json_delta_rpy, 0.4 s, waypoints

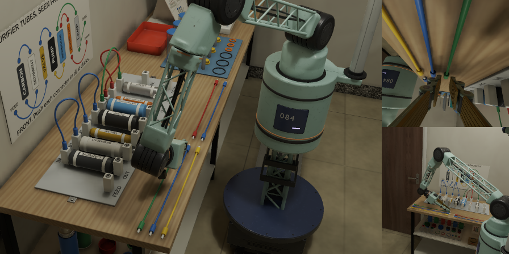R 489 -370 34, -87 -1 -49, 1 -100 0, 24. Base. Camera 1765 -29 1075, -79 -18 -59, -26 96 5

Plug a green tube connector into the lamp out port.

{"arm": {"position": {"x": 0.0, "y": 0.0, "z": -8.0}, "rotation": {"roll": -0.1, "pitch": -0.5, "yaw": 0.1}}}
